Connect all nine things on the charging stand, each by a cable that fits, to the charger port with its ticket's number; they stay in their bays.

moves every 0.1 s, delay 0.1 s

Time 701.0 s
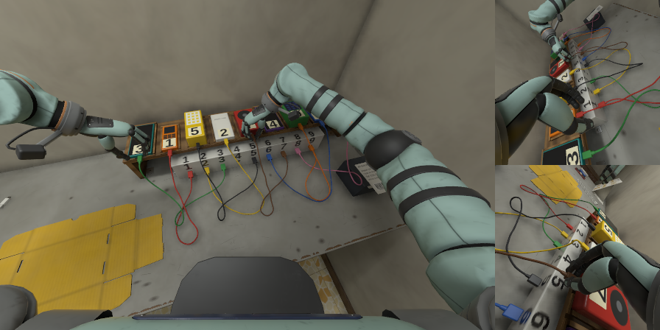C554 R504601352499600499401499486006t514529605i522546606m506549605e575566305 L429580315500600499415500448028t513481605i520440605m506440606e368529244 E500548

R502499501t505523490i495485494m498490495
R502499502t505526488i494484493m498489494
R502499503500499500500
R501499503
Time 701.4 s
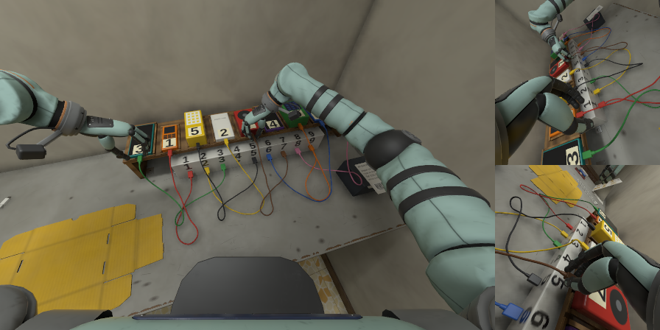C554 R504601353499600499401499486005t514529605i525545606m505549605e575566306 L429580315500600499415500448028t513481605i520440605m506440606e368530244 E500548

R501499503
hold
hold
R501499501501500500500
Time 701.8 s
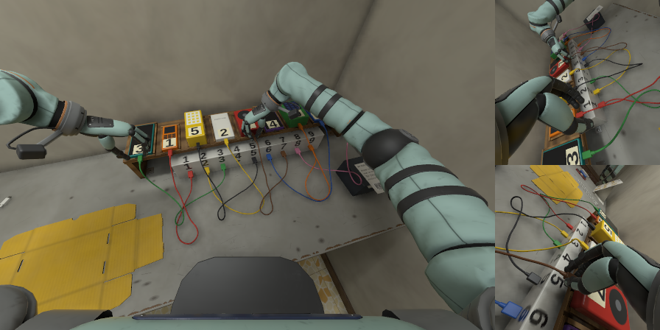C554 R504601354500600499401499484005t514529605i525545606m505549605e574566306 L429580315500600499415500448028t513481605i520440605m506440606e368530245 E500548

Ri491484492
R502499502500500500500
hold
hold
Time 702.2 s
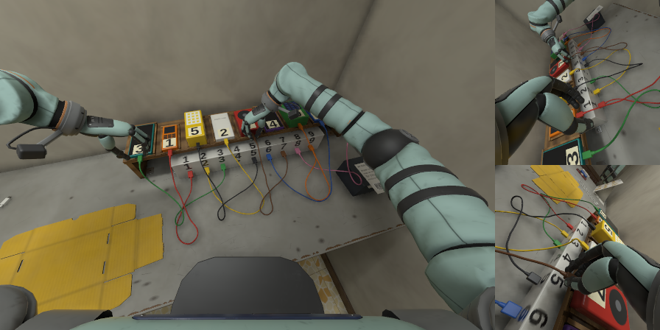C554 R504601354500600499401500484005t514529605i523545606m505550605e573566306 L429580315500600499415500448028t513481605i520440605m506440606e368530245 E500548

R501499503500496500500t505530485i493481490m500486493
R501499504500492500500t506537478i492477487m499482490
R501499505501493500500t506538477i492476487
R500499506501495500500i493475486 L501499500
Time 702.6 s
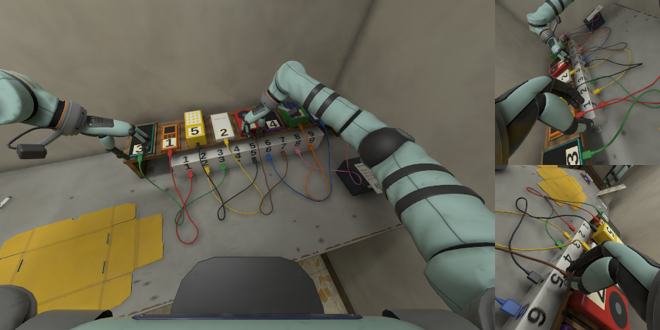C554 R504601354500600499403500478005t515530604i521546606m507549605e571565307 L428580315500600499415500448028t513481605i520440605m506440606e368530245 E500548

R500498506
R500499507
R501499507t503536478
R502499506t502537477i494477488m496482490
